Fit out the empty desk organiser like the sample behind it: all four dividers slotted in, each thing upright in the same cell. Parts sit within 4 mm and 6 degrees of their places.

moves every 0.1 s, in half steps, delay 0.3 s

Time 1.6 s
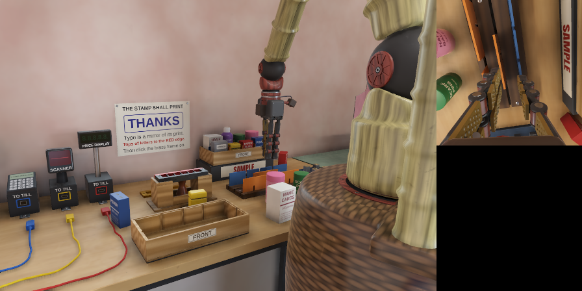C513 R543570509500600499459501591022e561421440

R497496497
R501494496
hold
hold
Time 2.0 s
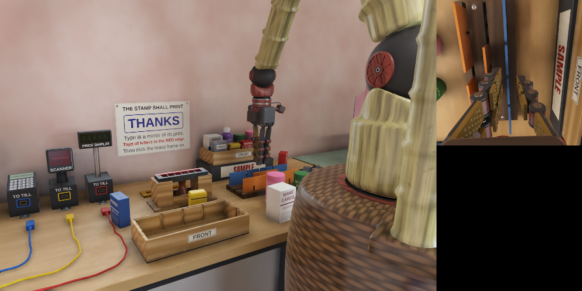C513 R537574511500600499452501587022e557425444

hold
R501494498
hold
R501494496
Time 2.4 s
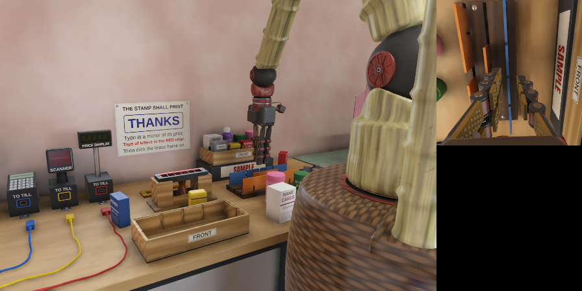C513 R537574511500600500452500588022e557425444

hold
hold
R500498498500500500496
R501514496
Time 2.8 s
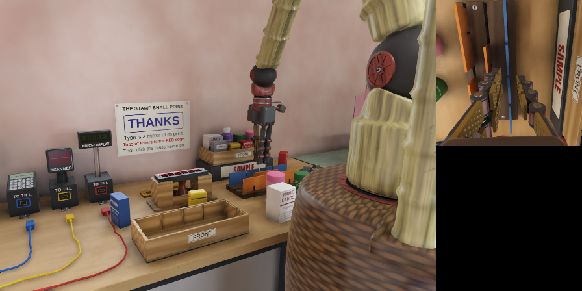C513 R537573510500600500452500588022e557425444

R501530496502500500500
R501538496
R499532496
R501528496
R501524498
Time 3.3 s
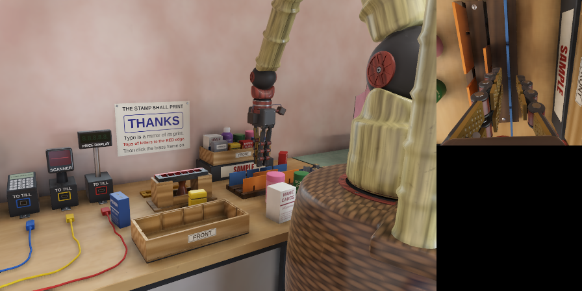C513 R537577510500600500452500588018e556427445

R501514498
hold
R500496498
hold
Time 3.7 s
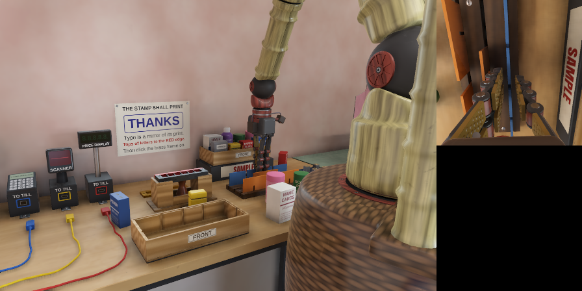C513 R537583510500600500452500588018e555431448

hold
R500496498500500500482
hold
hold
hold
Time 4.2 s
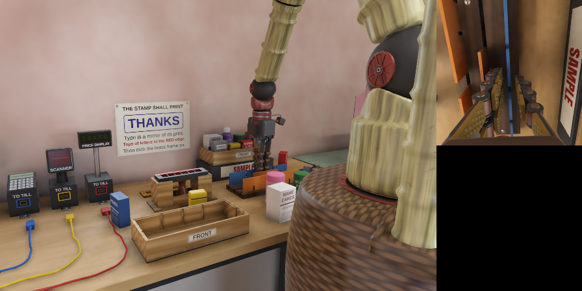C513 R537584510500600500452500588018e555431448

hold
hold
hold
hold
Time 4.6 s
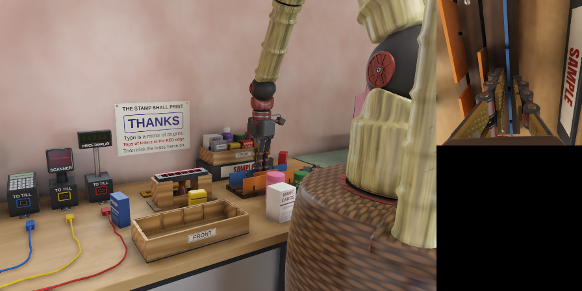C513 R537584510500600500452500588008e555431448

hold
hold
R501484498
R501464498
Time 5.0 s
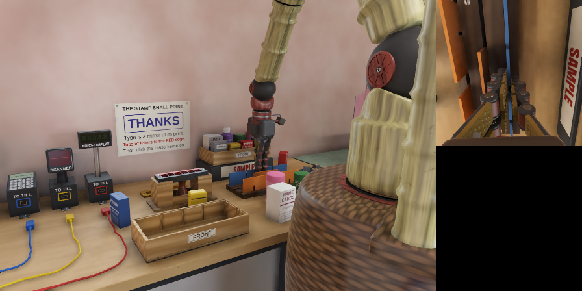C513 R537584510500600500452500588003e555431448

R499434496
R498410490
R491394482
R487390470500500498500
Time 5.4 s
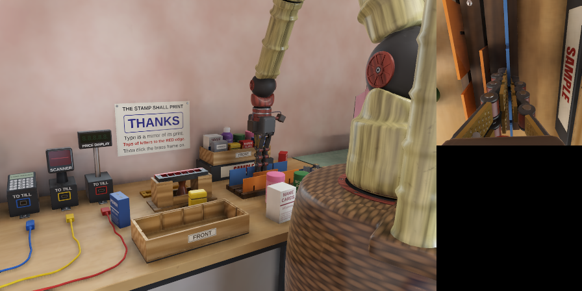C513 R537580510500600500452500588003e556429447

R474402451
R462424429500498498500
R453456411
R447480400
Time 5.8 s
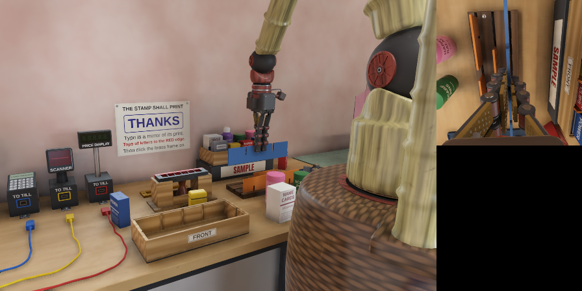C513 R535560506500600501452499588003e558418436

R444494396
R444498396500498498500
R446498396
R445498394
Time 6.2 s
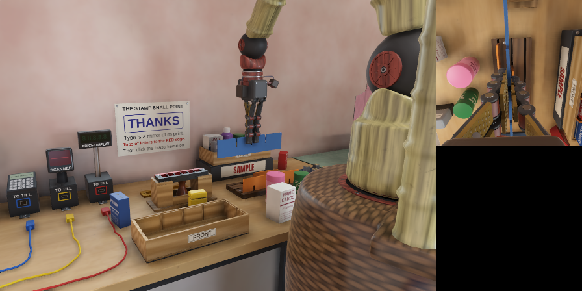C513 R526552489501600502451499587003e556409421

R446498396
R444498396
R444500396498500500500
R444502396
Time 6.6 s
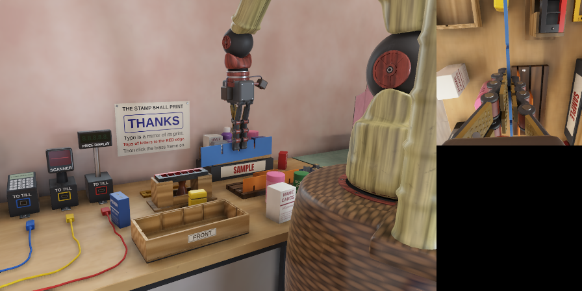C513 R515552468503600503450499587003e553405410

R446506398500498500500
R446510398
R448516397
R447522400
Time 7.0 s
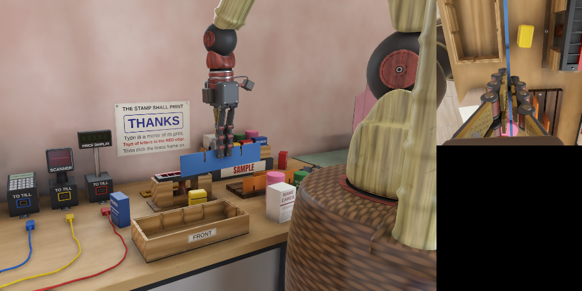C513 R503553448504600503450499587003e550403400

R450532405498498500500
R454546414
R465554434
R480554462
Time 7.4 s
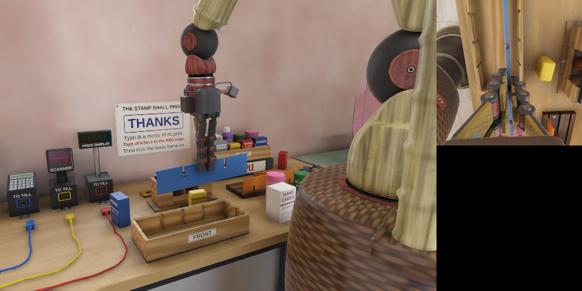C513 R492557428504600504450499586003e545404393

R494540483
R501518496
R502502500
hold
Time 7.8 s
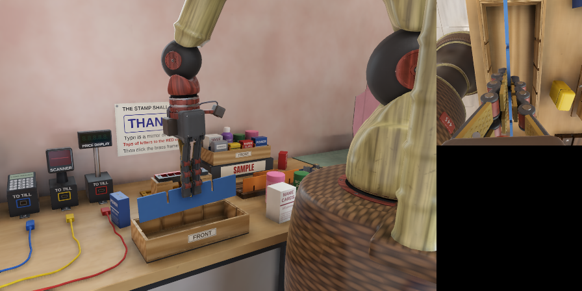C513 R486567416505600504449499586003e535409391

hold
R502498500
hold
hold
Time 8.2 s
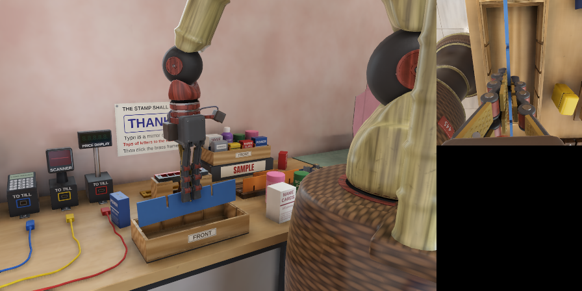C513 R486569416504600503449499586003e533410392

hold
R504496501
hold
R504498501
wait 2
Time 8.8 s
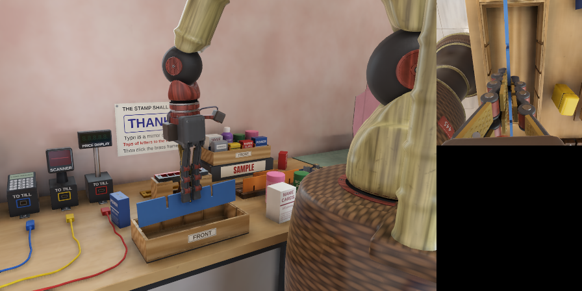C513 R486569416504600503449499586003e533410392

R502496501
hold
R507498502500502500500
R511502502
R511504502498502500500
R506504501
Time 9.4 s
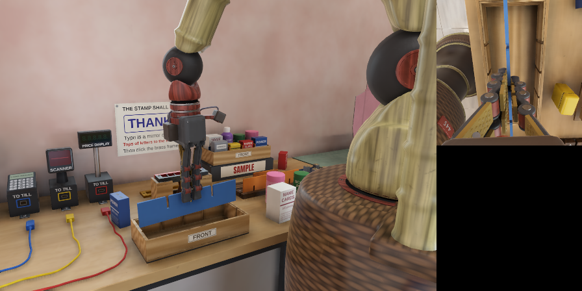C513 R486569416504600503449499586003e533410392

R504504501
R502504501
R502504500
R500504498
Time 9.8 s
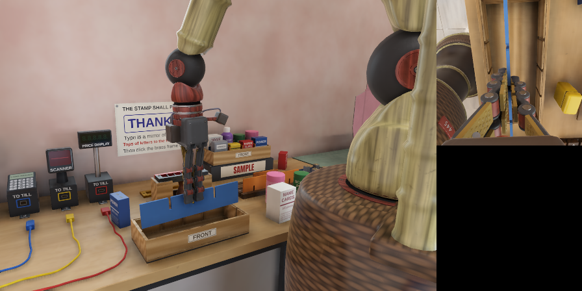C513 R488570417504600502450500587003e533410393

R500504498
R500504500
R502506501500500500500
R502506501
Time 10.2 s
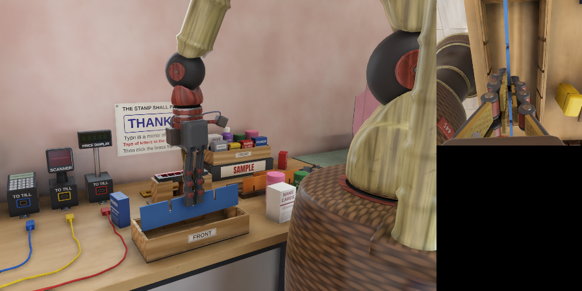C513 R487572417504600502450500587003e532411393

R502506501
R502506501
R502504501
R504504499
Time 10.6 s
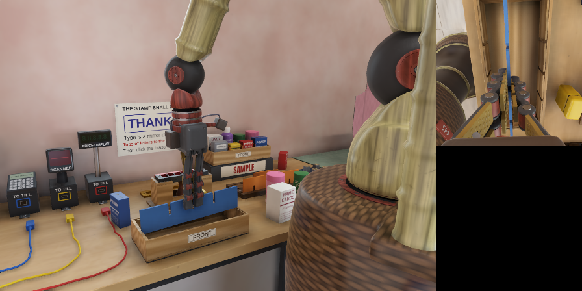C513 R487573417504600502450500587003e531412394

R504504501
R504508501
R504508501499500502500
R504510501
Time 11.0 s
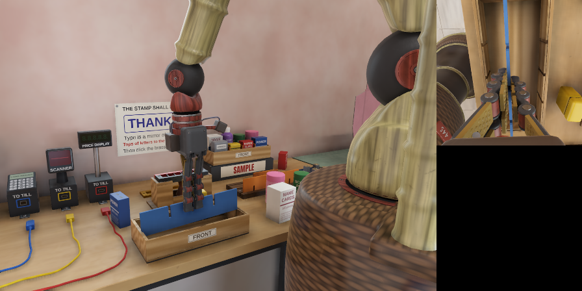C513 R487575417504600502450500587003e530413395

R504508501499500504500
R504508501499500504500
R504508501499500504500
R504510501499500502500
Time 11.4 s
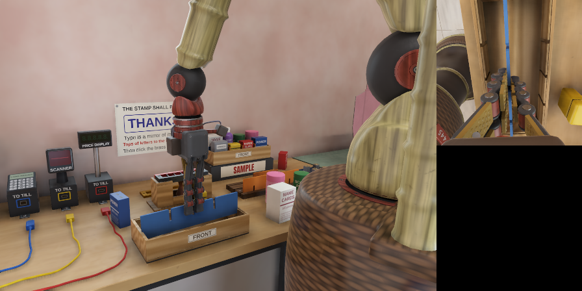C513 R488577417504600502450500587003e528414396

R502510501499500502500
R502510501
R502508500499500502500
R502508500
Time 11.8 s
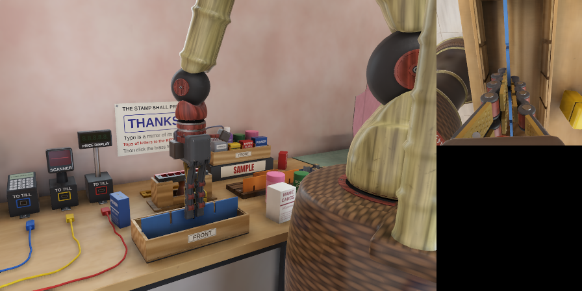C513 R488580417501600501450500587003e528416397

R504508499
R504508501
hold
hold
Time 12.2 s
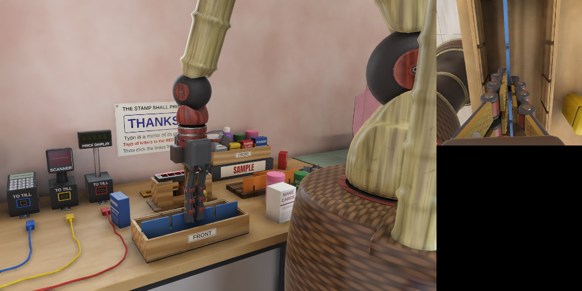C513 R488582417500600500450500586003e526417398

R502498500
hold
hold
hold
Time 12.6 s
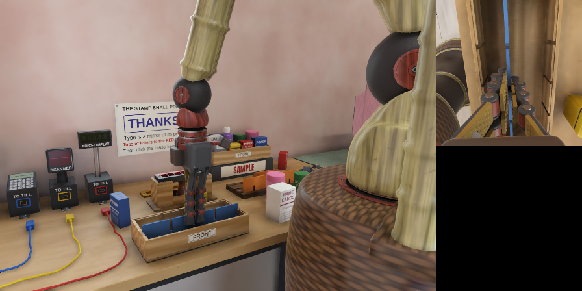C513 R488583417500600500450500586003e526418398

R502498500500500500516
hold
hold
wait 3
R502494501
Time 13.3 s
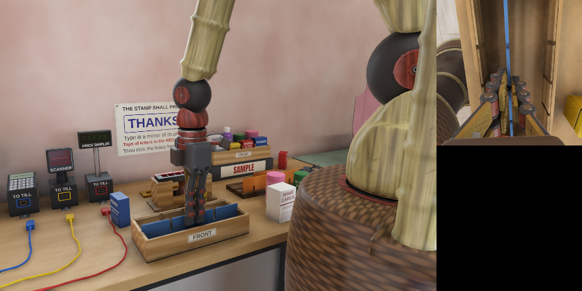C513 R488584417500600500450500586007e525418398

R502474501
R505448503
R519430520
R540430544
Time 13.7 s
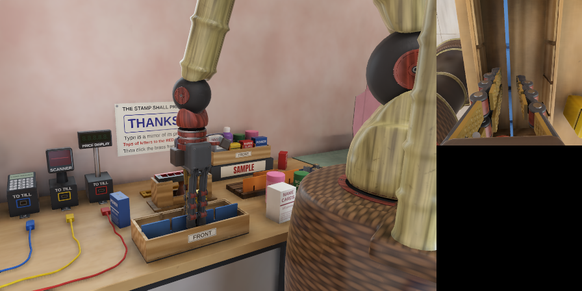C513 R488584417500600500450500586022e525418398

R558446570
R570466586
R577482594500502498500
R579490596
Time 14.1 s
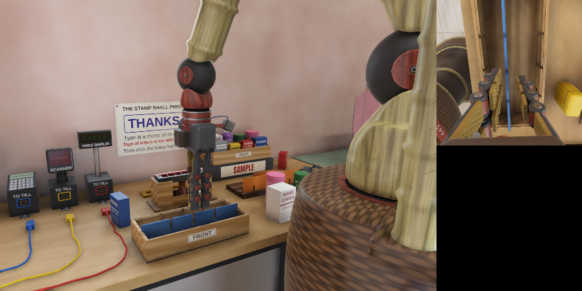C513 R491572421500600500450500586022e535411396

R579492596
R581494593
R581496593
R581498593
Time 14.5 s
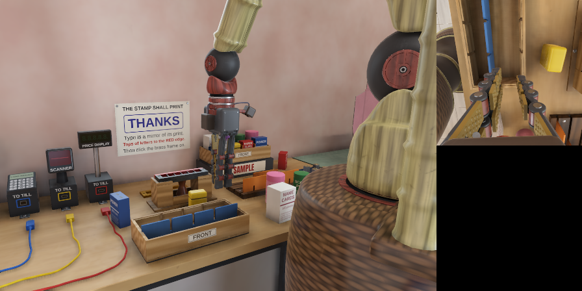C513 R505567439499600499450501587022e545408403

R579498596503502497500
R579498596
R579498596
R579498594
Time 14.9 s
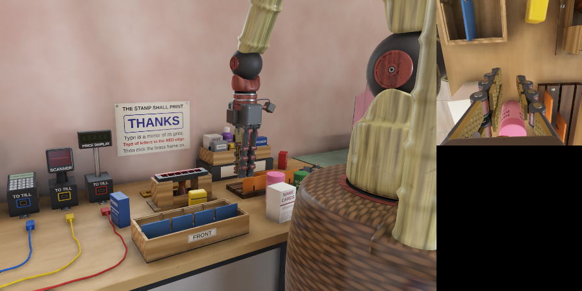C513 R520567457499600499451501587022e552409411

R579500594
R577504594
R576510592501502498500
R572516585
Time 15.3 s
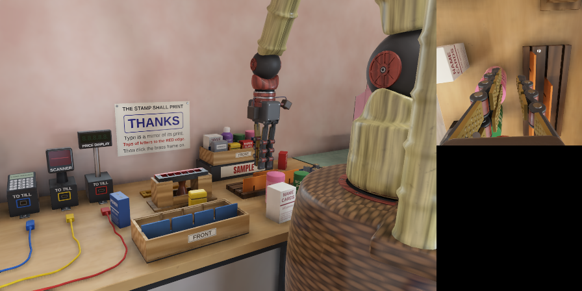C513 R536567476499600499451501587022e558411421

R555526565
R537532540
R517524519
hold
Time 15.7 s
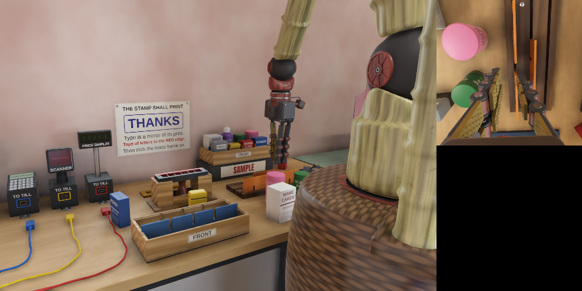C513 R550569495499600499452501588022e564416432

hold
hold
hold
hold
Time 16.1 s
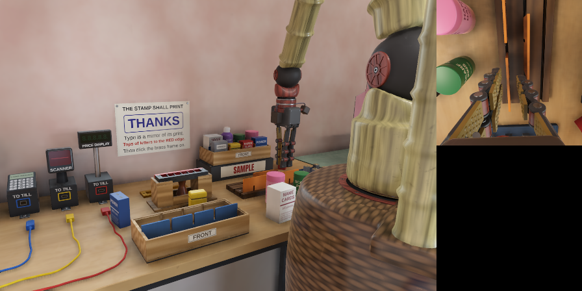C513 R555573501500600499452501588022e566421438

hold
R499496496
R497496495
hold
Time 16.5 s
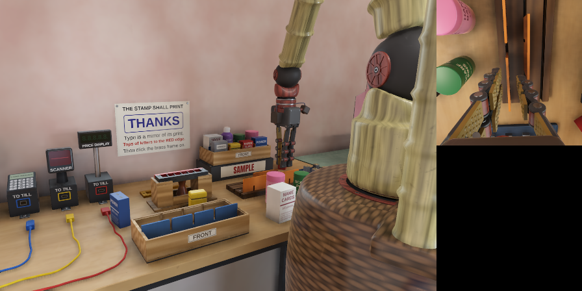C513 R555573501500600499452501588022e566421438

hold
hold
R503514497500500500496
R505532495
